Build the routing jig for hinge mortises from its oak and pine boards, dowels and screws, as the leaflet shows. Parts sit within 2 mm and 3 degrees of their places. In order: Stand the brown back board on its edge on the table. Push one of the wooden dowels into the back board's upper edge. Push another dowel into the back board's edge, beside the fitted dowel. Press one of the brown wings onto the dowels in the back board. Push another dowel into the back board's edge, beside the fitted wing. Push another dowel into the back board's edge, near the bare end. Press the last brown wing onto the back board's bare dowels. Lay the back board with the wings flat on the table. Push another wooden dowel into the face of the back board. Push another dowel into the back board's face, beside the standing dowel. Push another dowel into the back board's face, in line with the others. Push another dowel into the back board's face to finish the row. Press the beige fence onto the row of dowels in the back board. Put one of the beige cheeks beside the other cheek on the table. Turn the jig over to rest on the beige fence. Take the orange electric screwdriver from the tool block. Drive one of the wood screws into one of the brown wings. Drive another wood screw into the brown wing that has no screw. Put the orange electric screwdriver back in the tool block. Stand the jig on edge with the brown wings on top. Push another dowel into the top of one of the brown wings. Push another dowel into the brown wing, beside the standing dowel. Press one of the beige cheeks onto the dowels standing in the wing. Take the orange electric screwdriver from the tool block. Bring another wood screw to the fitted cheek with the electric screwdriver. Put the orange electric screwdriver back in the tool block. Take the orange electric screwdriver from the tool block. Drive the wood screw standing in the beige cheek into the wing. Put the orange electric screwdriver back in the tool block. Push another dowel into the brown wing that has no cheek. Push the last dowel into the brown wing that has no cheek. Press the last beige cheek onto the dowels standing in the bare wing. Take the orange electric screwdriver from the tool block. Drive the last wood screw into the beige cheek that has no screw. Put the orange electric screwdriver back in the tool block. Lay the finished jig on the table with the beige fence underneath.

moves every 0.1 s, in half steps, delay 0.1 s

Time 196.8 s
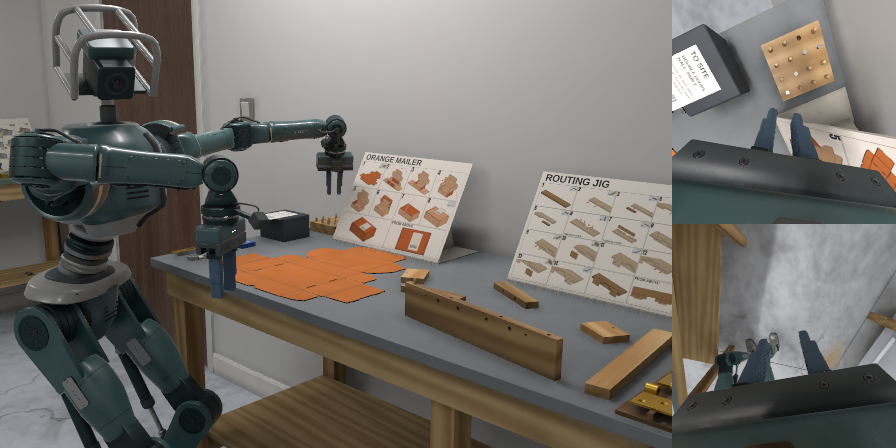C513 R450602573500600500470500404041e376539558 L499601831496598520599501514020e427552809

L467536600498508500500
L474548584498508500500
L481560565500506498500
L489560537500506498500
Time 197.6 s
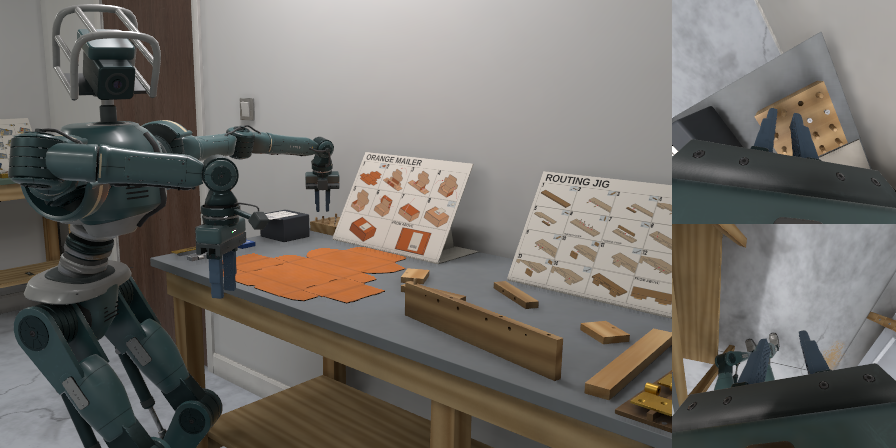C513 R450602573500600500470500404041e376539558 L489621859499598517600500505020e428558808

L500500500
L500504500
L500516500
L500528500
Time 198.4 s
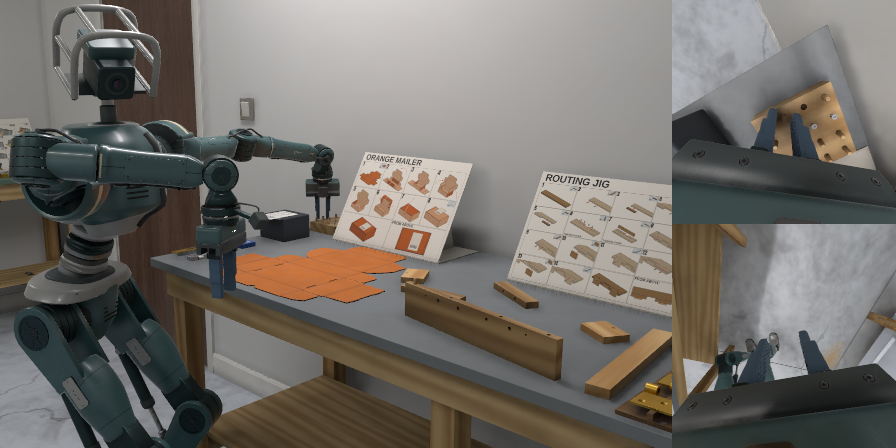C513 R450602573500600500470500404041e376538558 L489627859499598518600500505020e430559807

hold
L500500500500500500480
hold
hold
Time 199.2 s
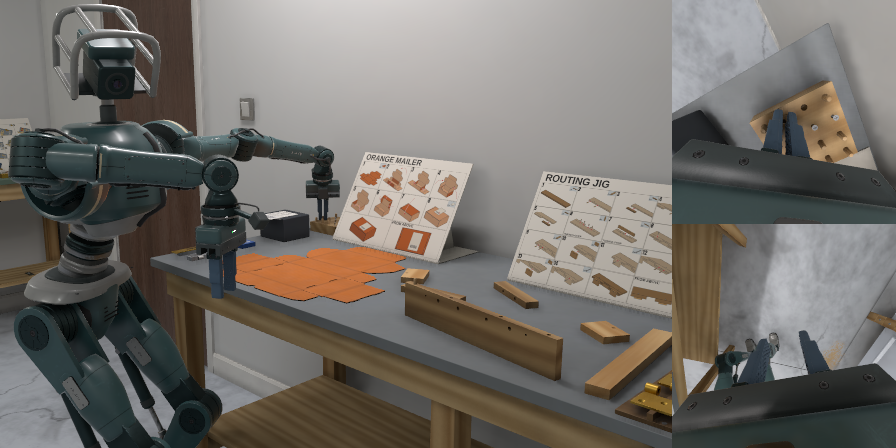C513 R450602573500600500470500404041e376538558 L490628859499598517600500505006e430559807

hold
hold
L500478500
L500452500
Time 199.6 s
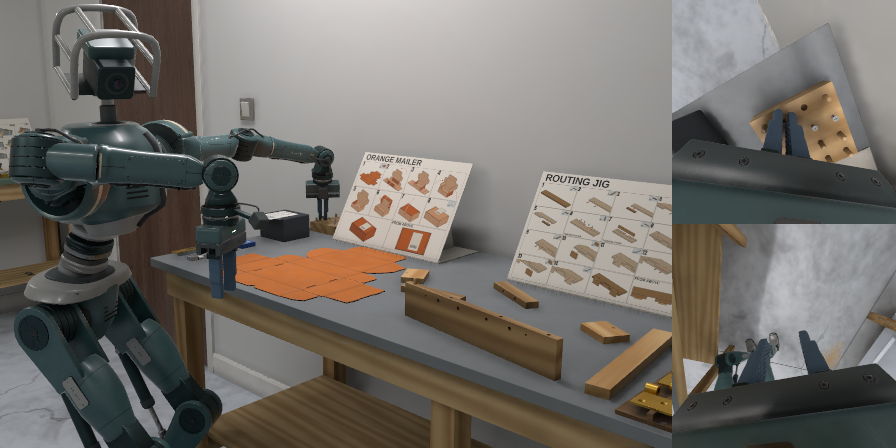C513 R450602573500600500470500404041e376538558 L490628859499598517600500505006e430559807

L500426498
L500414500
L500408500500500500500
L500406500
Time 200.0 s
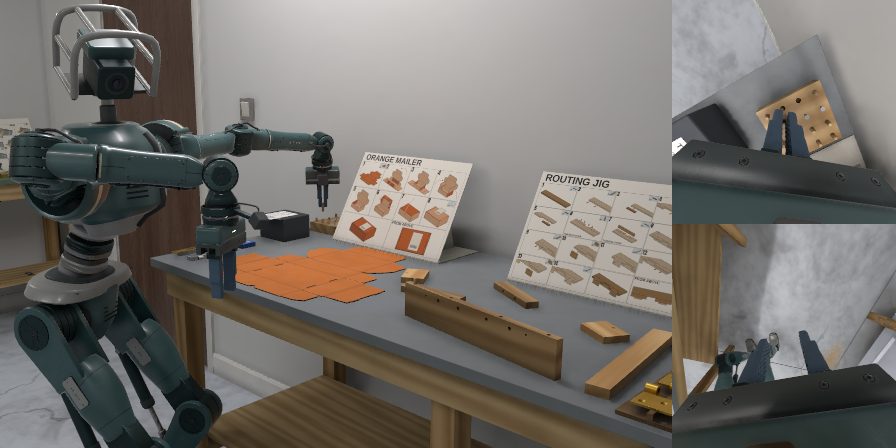C513 R450602573500600500470500404041e376538558 L490616859499598517600500505006e428555808

L498414500
L500424500
L500438500
L500454498
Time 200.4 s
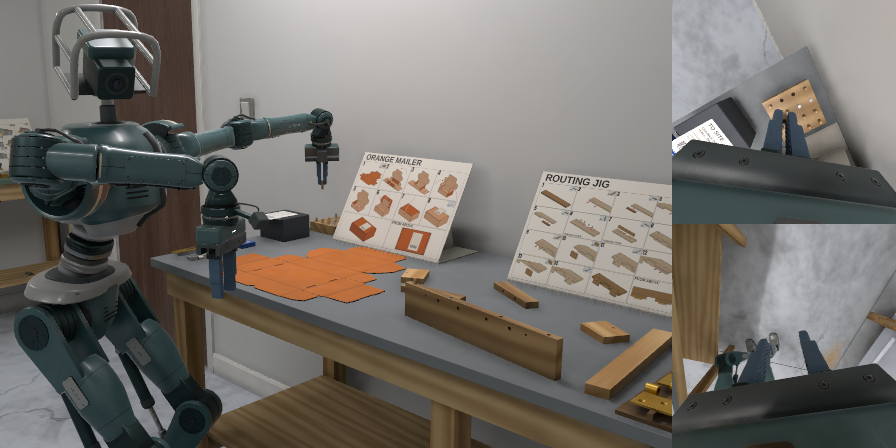C513 R450602573500600500470500404041e376538558 L490598859500598517600499505006e428550807

L500474500
hold
hold
hold
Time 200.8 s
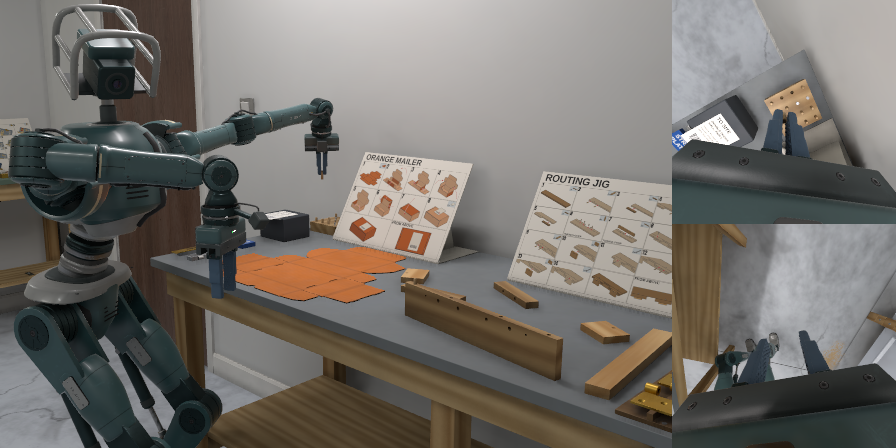C513 R450602573500600500470500404041e376538558 L489589859499598517600500505006e430547806

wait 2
B502498501
B505495502
B509492504
B513489506
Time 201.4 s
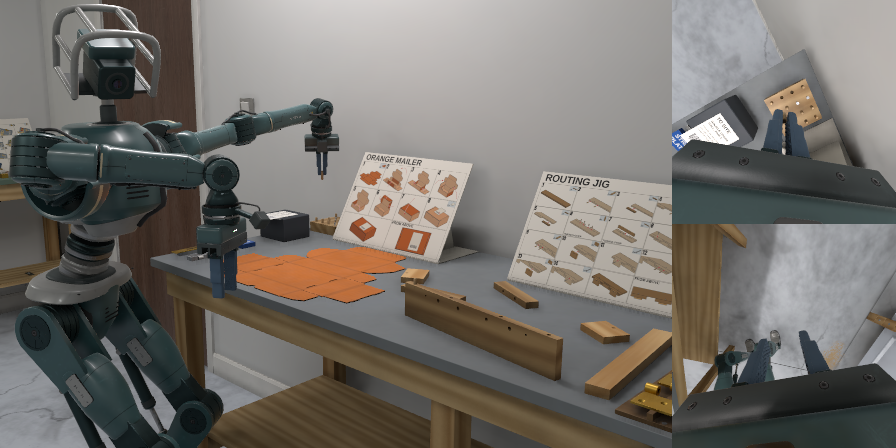C513 R450602572500600500471500404041e377538557 L490590859499598517600500505006e430547805

B517485507
B520482508
B524479510
B527477512
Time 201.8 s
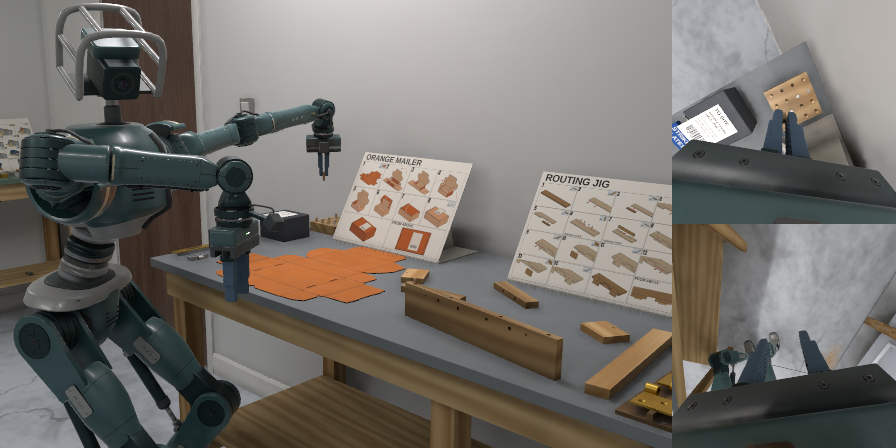C513 R456602567500600500472500404041e385538550 L491590855499598517600500507006e433547799

B530474513
B532472514
B535470515
B538467517
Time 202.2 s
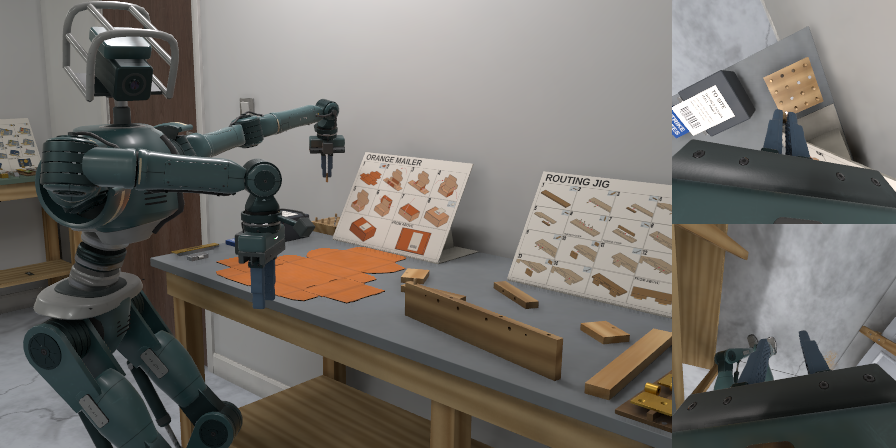C513 R471602556500600500476500403041e399538537 L494589845498598517599500511006e438547788

B540465518
B542464518
B544463518
B545462519
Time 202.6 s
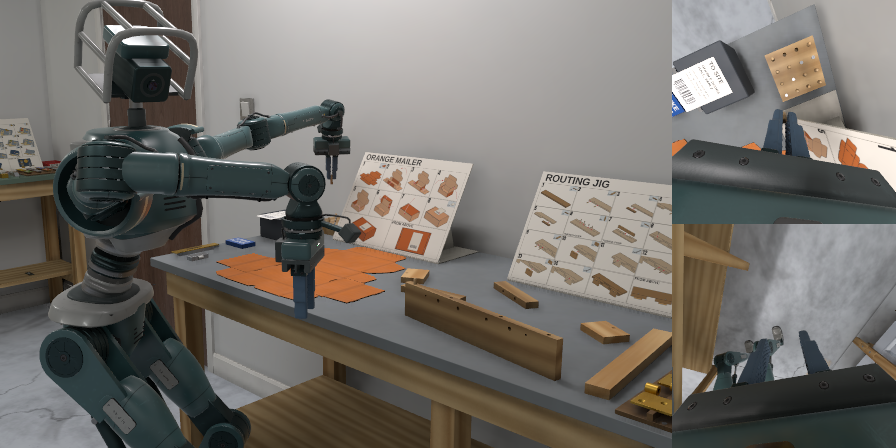C513 R490602544500600500481500402041e419538521 L498589833497598517599500516006e445547774

B545461520
B545461520
B546460520
B546461520
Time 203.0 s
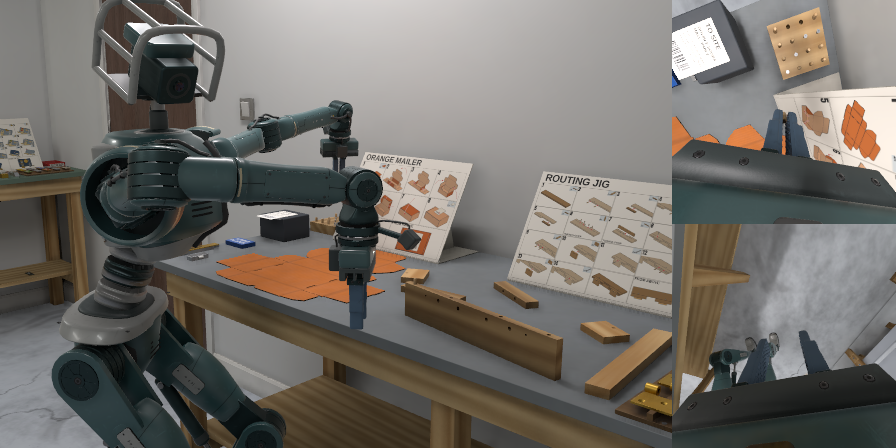C513 R512602531500600500487500401041e442538504 L503589820496598517598500522006e454547757

B546460520
B545462519
B544462519
B542464518
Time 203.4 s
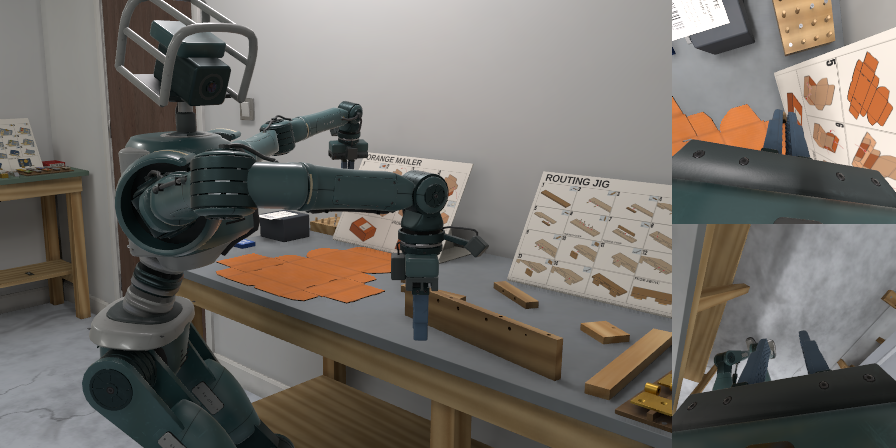C513 R535602518500600500493500400041e467538488 L510589807495598517596500527006e464547741

B541465518
B539466517
B537468516
B534471514
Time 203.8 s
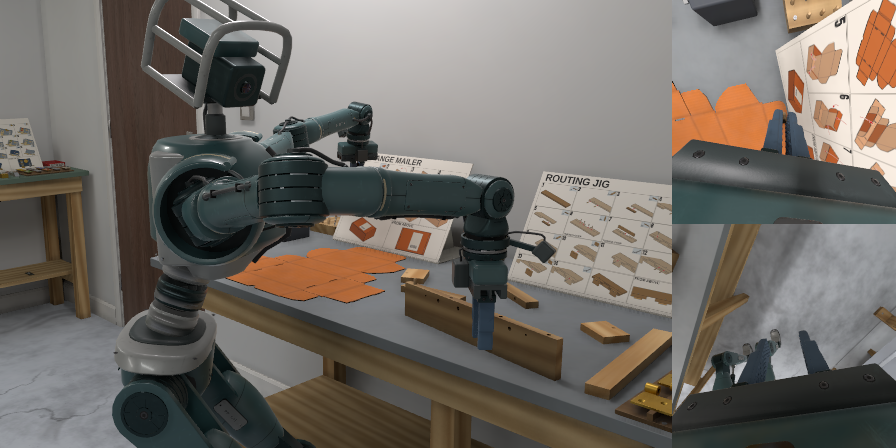C513 R557602509500600500498500400041e491538475 L516589795494598517595500532006e474547728

B531473513
B528475512
B525478511
B522481510
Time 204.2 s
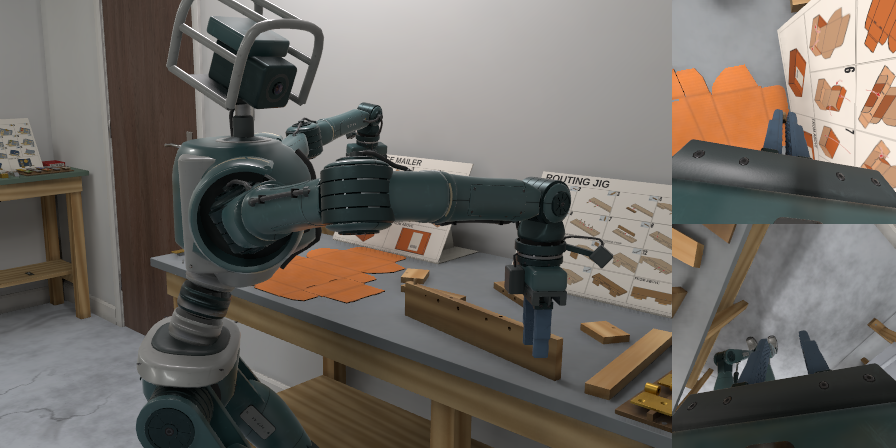C513 R574602502500600500502500400041e509538465 L522589787494598516593500536006e482547717

B518484508
B514487507
B511491505
B507494503
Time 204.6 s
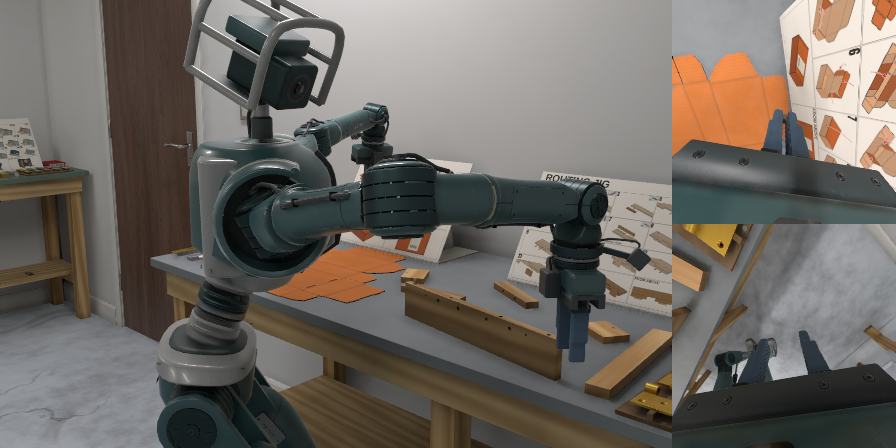C513 R584602498500600500504500400041e520538460 L525589781493598516592500538006e487547711

hold
hold
hold
hold
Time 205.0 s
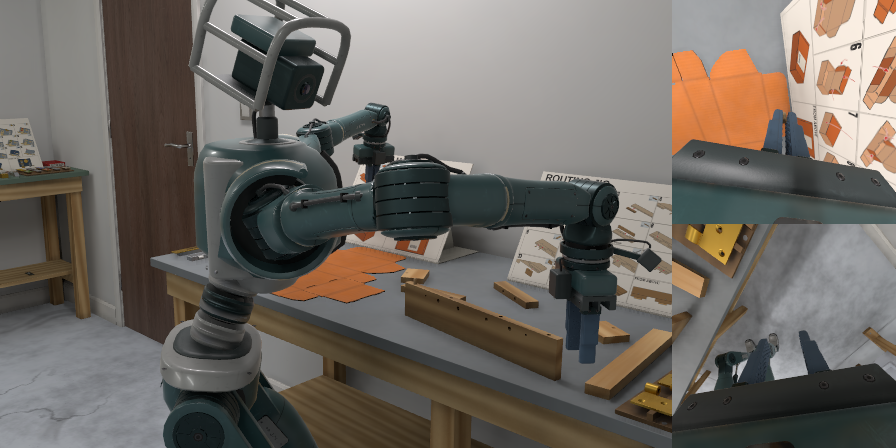C513 R586602497500600500505500400041e523538459 L526589780493598516592500539006e488547710

hold
hold
hold
L518500477
L537500453
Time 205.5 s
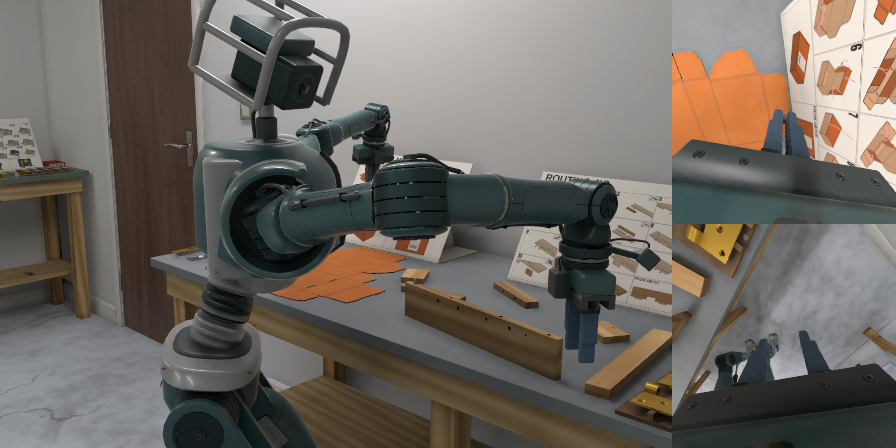C513 R586602498500600500505500400041e523538459 L526589780493598516592500539006e488547710

L555498432500502500500
L564498420
L568498411
L571500409
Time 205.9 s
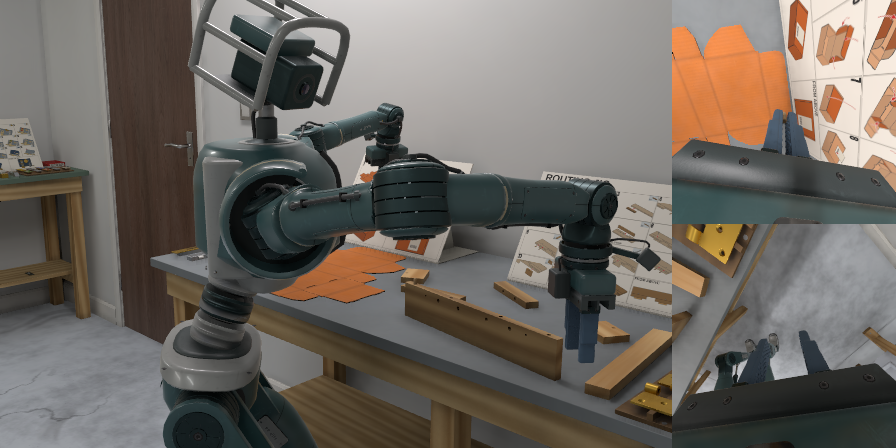C513 R586602498500600500505500400041e523538459 L536589768493598517593500538006e483549711

L573500409498502500500
L575500409
L573498409498502500500
L571498409
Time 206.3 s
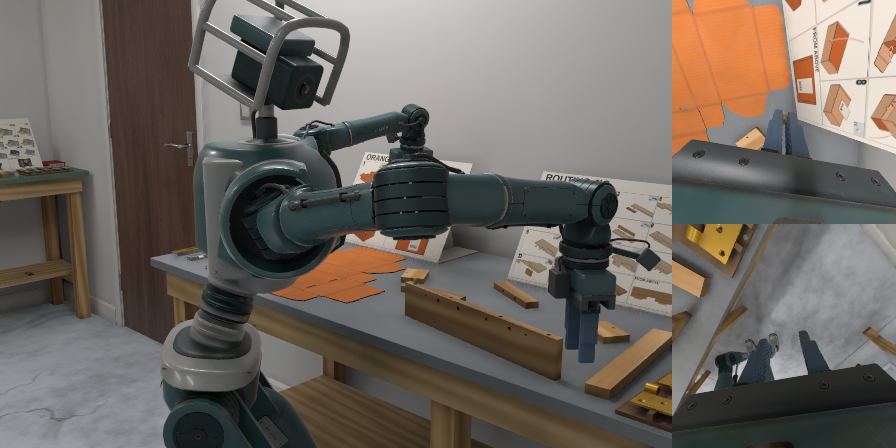C513 R586602498500600500505500400041e523538459 L552589749494598517593500537006e487548710

L565500406498502500500e539478485
L557502402e535482486
L539502397e521492491
L524506391498502500500e510496495
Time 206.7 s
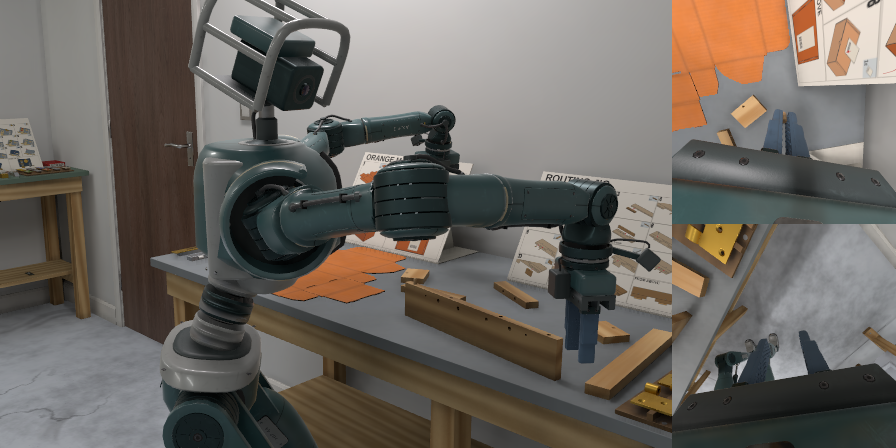C513 R586602498500600500505500400041e523538459 L566589729494598516593500536006e496545708

L508506388e504496496
L496506385
L488508385498502500500
L486510389
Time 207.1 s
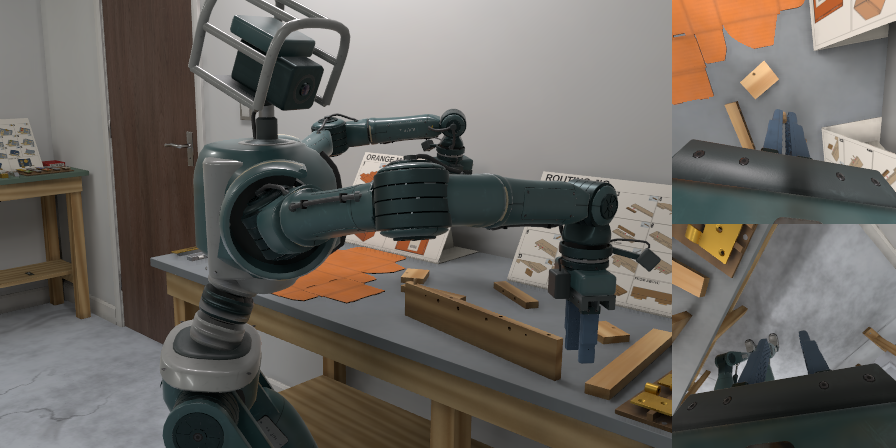C513 R586602498500600500505500400041e523539459 L569590708494599516594500535006e498544707

L486510387
L486508385
L488508387500502500500e533484482
L488510387e540478477
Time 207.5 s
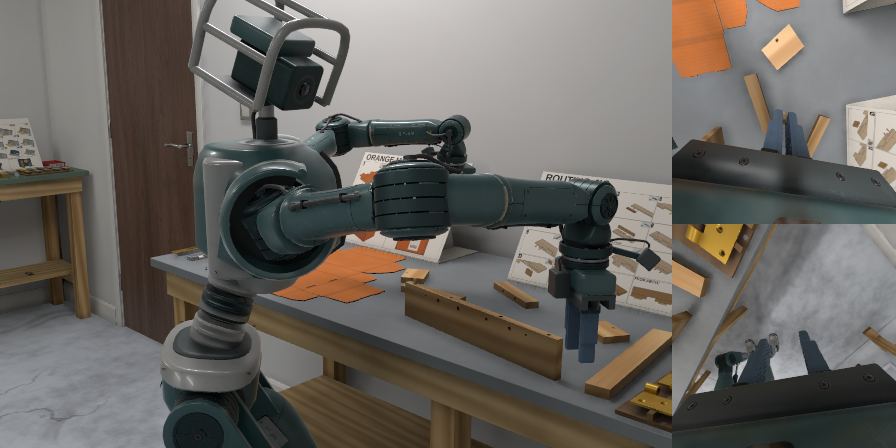C513 R586602498500600500505500400041e523539459 L566592684495599516594500534006e501543705

L488510387498502500500e544480473
L486508387e548482467
L486508385498502500500
L486508385
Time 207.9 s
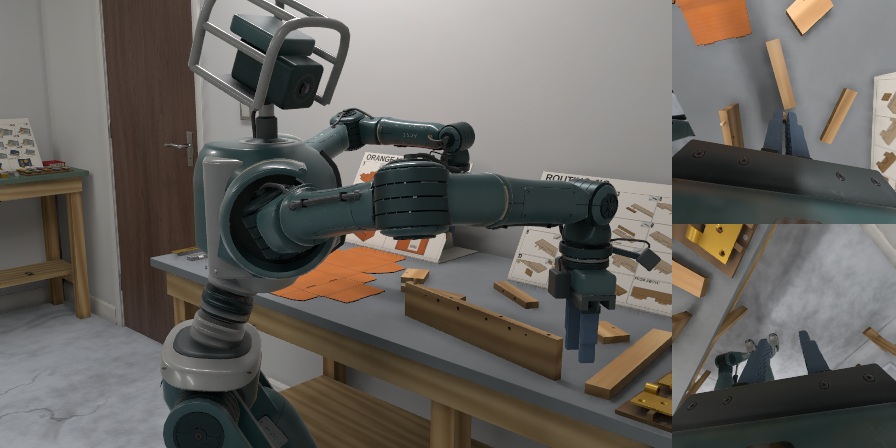C513 R586602498500600500505500400041e523538459 L563594658495599516594499533006e511539699

L488510387498502502500
L488510387
L488510385498502500500e561482430
L488512389e557482424
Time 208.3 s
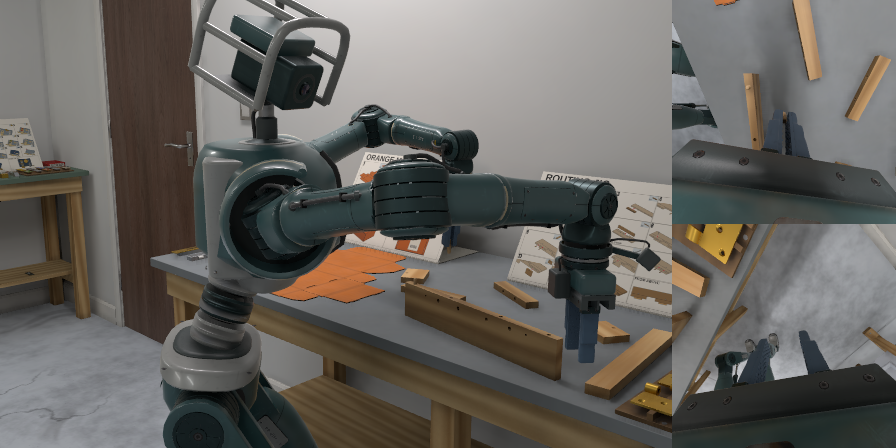C513 R586602498500600500505500400041e523538459 L561596633494599516595500532006e524536688

L489526405
L491544425
L497554458498502500500
L497550482
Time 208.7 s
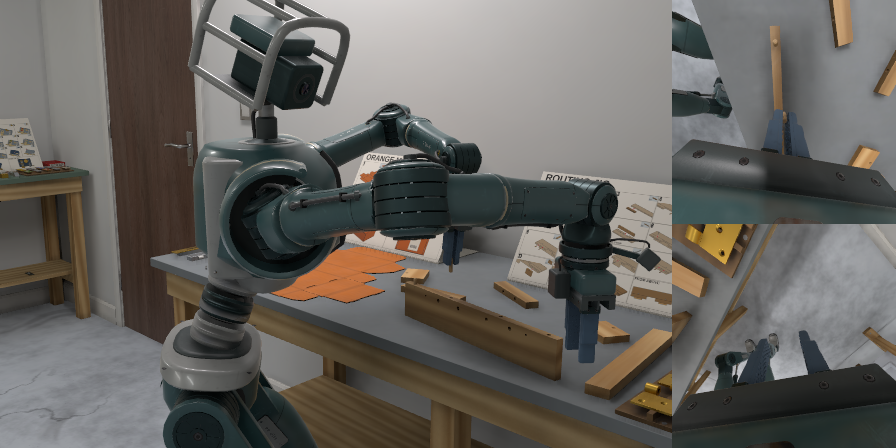C513 R586602497500600500505500400041e523538459 L559600615495599516595500531006e535535674

L500530496
L500512500
hold
hold
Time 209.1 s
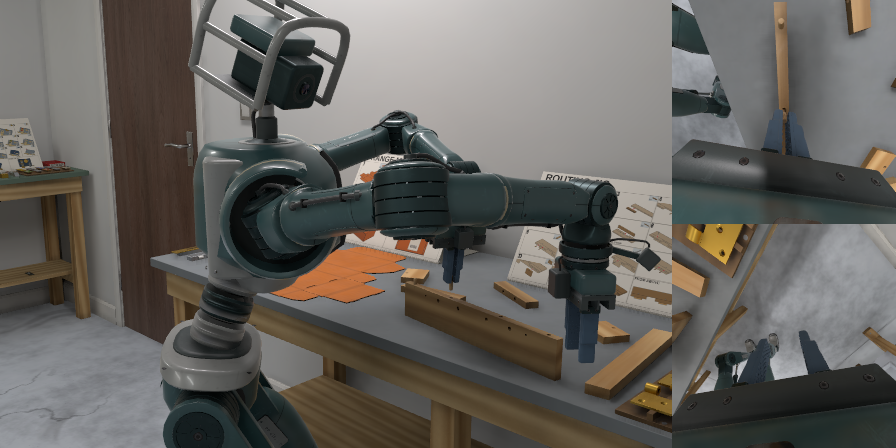C513 R586602498500600500505500400041e523538459 L558608611495599515595500530006e537538672

L502508502
L504516500
L502518500
L500514500
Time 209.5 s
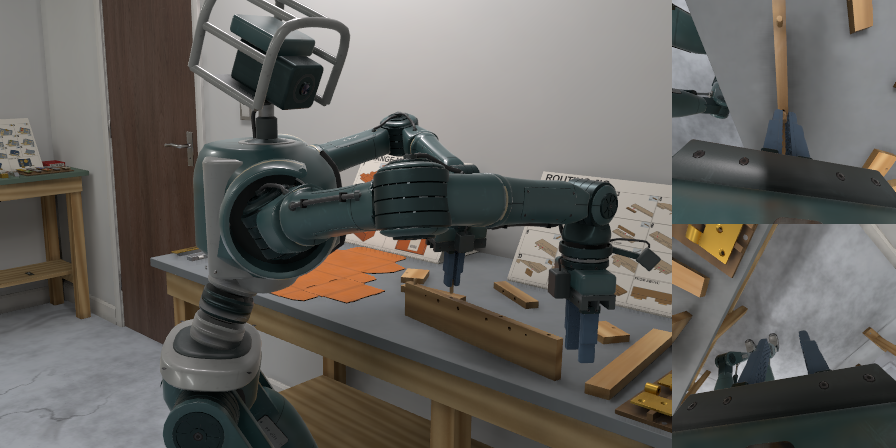C513 R586602498500600500505500400041e523538459 L559610611495599515595500531006e537539672

L500510502
L500510504
L498508504
L498508502
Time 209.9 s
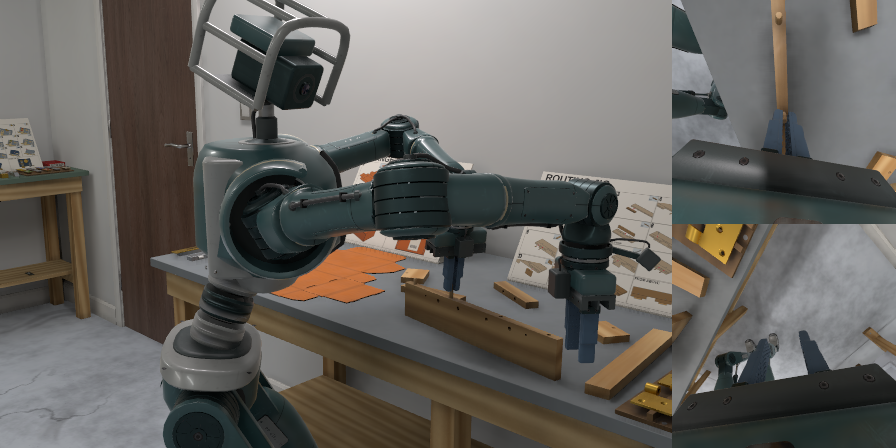C513 R586602498500600500505500400041e523538459 L559613611495599515595500530006e538541672

L498508500
L498510502
L500508502
hold
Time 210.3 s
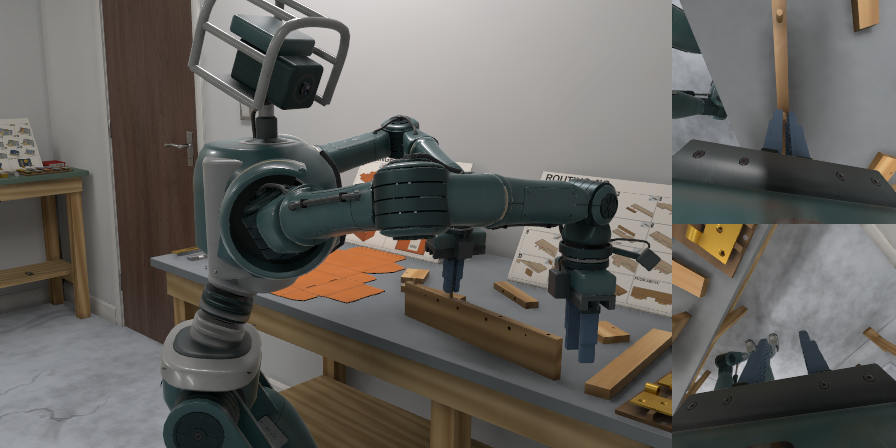C513 R586602497500600500505500400041e523538459 L559614611495599515595500530006e538541672

hold
L500506502500500500514
hold
hold
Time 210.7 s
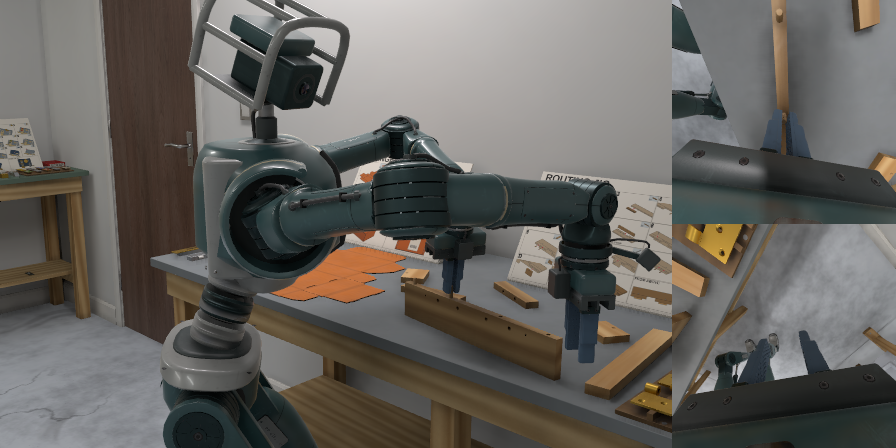C513 R586602497500600500505500400041e523538459 L559614611495599515595500530012e538541672

hold
L500488500
L500472500
L492468495
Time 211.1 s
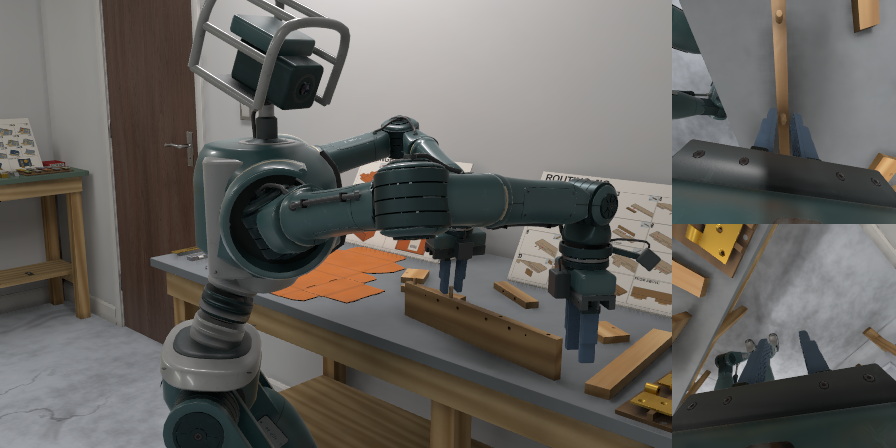C513 R586602498500600500505500400041e523538459 L559613612495599515595500530020e538541672

L479482490
L479496490
L486506495
L496510498
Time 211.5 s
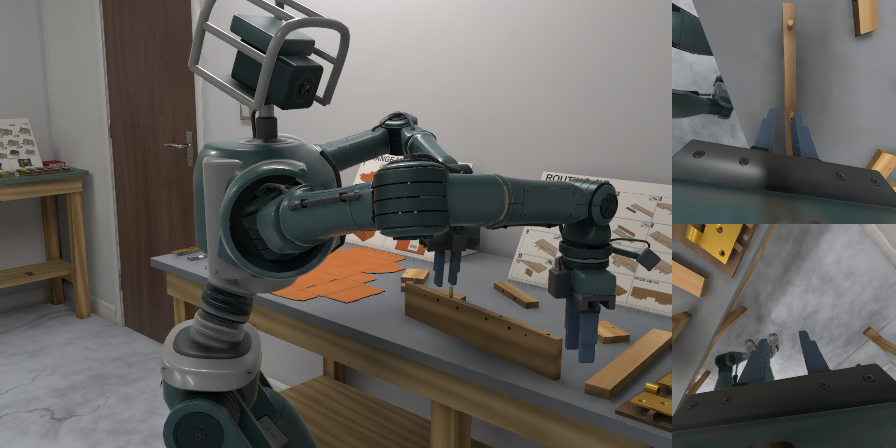C513 R586602497500600500505500400041e523538459 L556610610495599515595500530020e537539672

L500516500
L502518500
L500522500
L500526500
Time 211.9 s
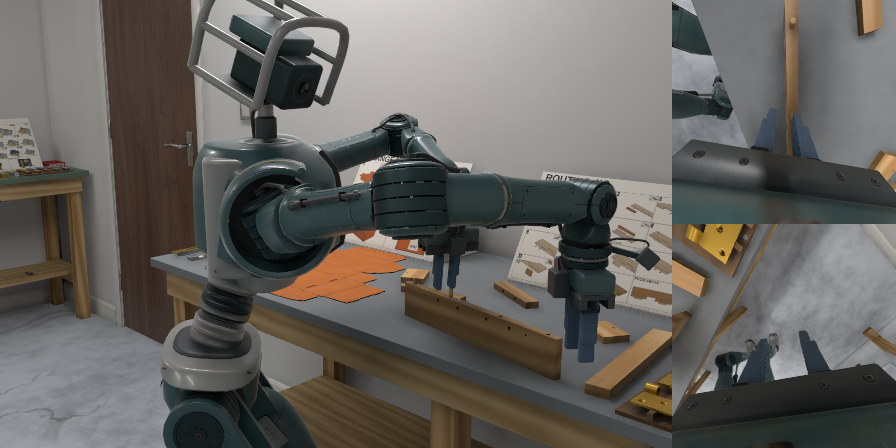C513 R586602498500600500505500400041e523538459 L555612610496599515595499530020e538540672

L500530500500500502500
L500534500
L502536500e504510496
L502536500
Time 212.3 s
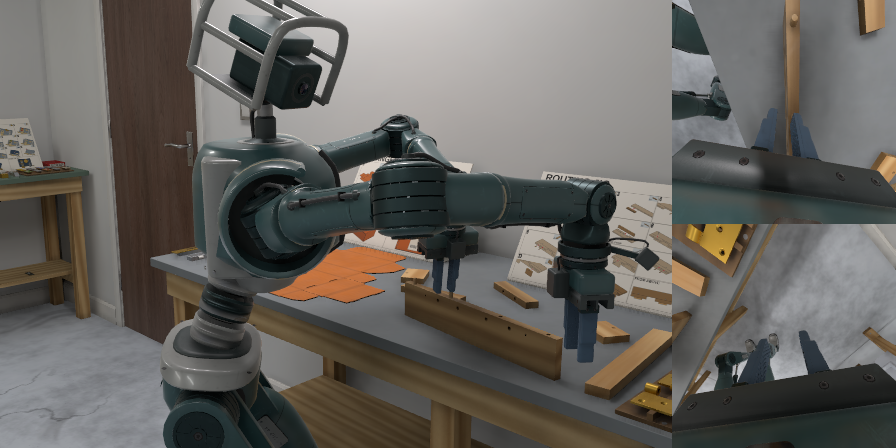C513 R586602498500600500505500400041e523538459 L555613610497599516595498531020e538541672

hold
L502526500
L502514500
L502508500
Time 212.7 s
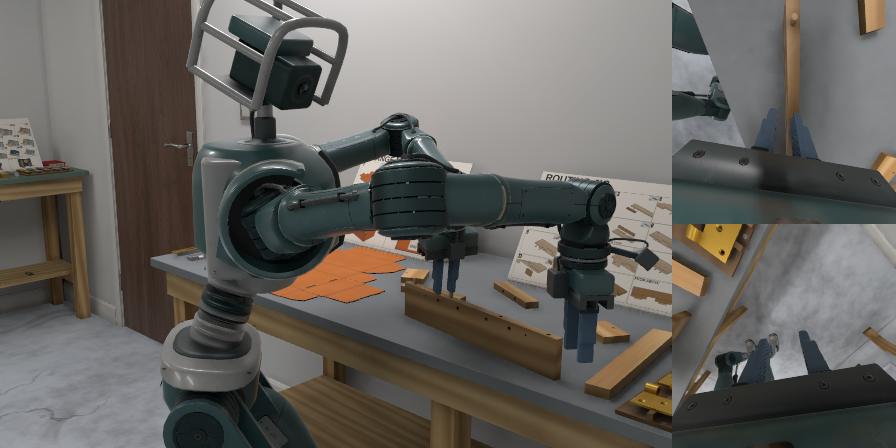C513 R586602497500600500505500400041e523539459 L555614610497599516595498531020e538540671

hold
hold
hold
hold
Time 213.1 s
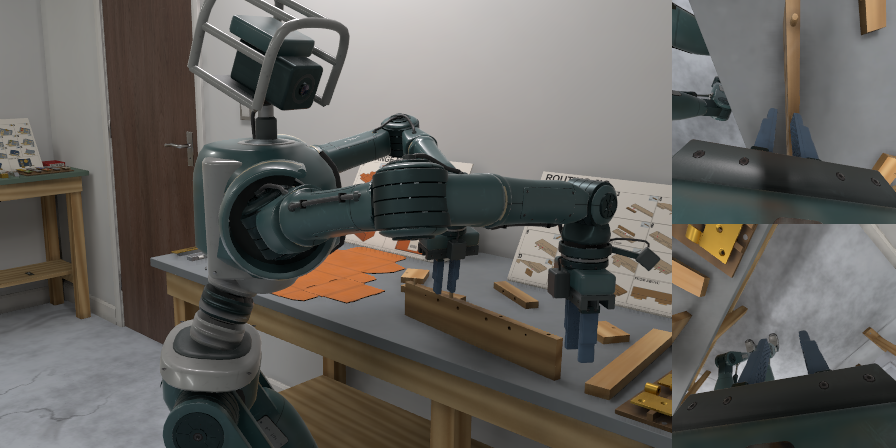C513 R586602497500600500505500400041e523539459 L555614610496599516595499531020e538540671

L500480504498498500534
L499454512498492500500
L501450544496486498500
L499470578494482496500
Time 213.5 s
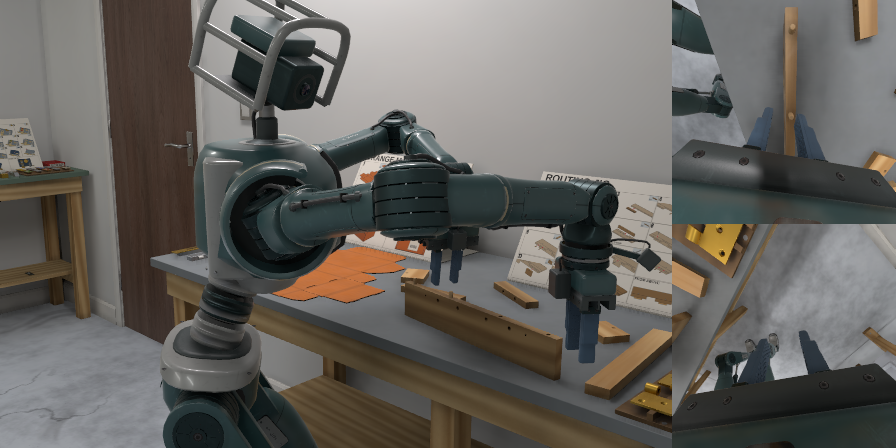C513 R586602497500600500505500400041e523539459 L555608612496599514594499534035e536538673

L499494602494478496500
L498512612494478496500
L498520612494478498500e416524584
L498522612496478498500e415524572
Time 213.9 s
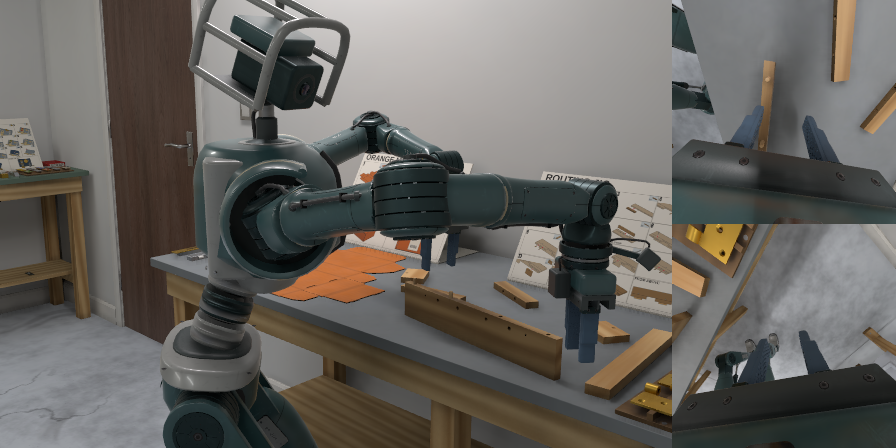C513 R586602498500600500505500400041e523538459 L555607633497600509588498548054e523540691

L500520612496478496500e413530562
L498520612494478496500e408530556
L498520610494478498500
L499524606496478498500
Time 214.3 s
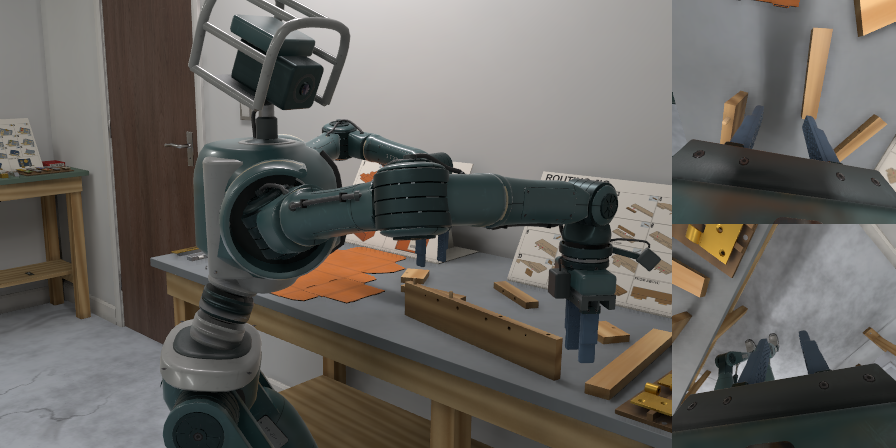C513 R586602498500600500505500400041e523538459 L554611657499600504579498562054e503546705

L498540592496480498500
L499554570496482498500
L499558540498486500500
L501552516498492500500
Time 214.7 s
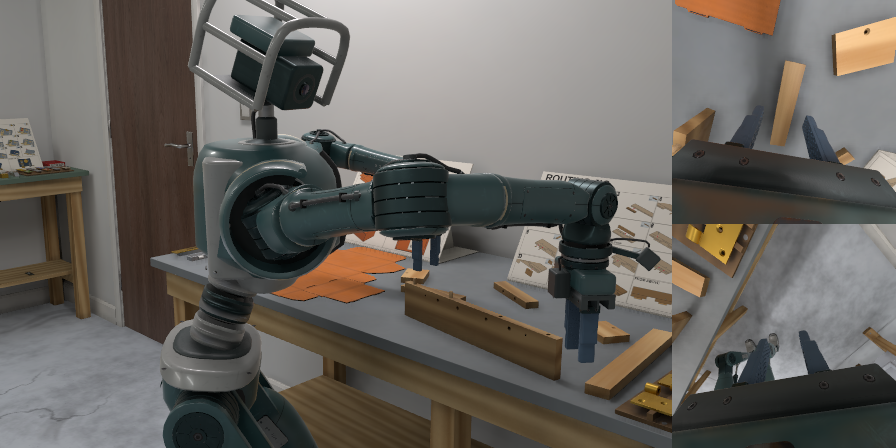C513 R586602498500600500505500400041e523539459 L553620674499600501569500572054e490552710

L502532502500496498500
hold
L500500498500500500500
hold
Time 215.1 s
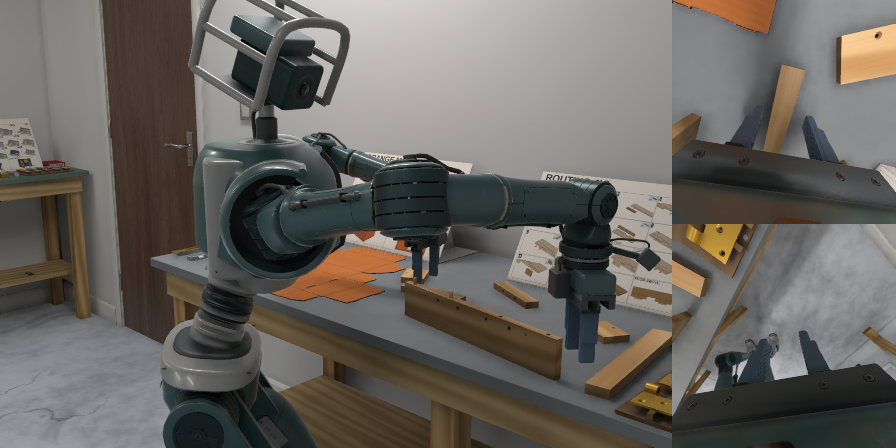C513 R586602498500600500505500400041e523538459 L554626675500600501567500574054e490554710

hold
L498522500
L496544500
L496550500
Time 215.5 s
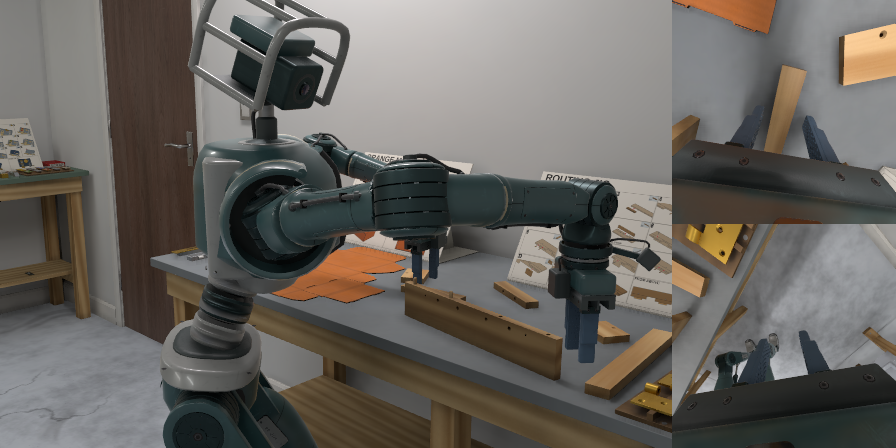C513 R586602497500600500505500400041e523538459 L553629675499600500567500574054e490554710

L498542500
L500526500
hold
hold
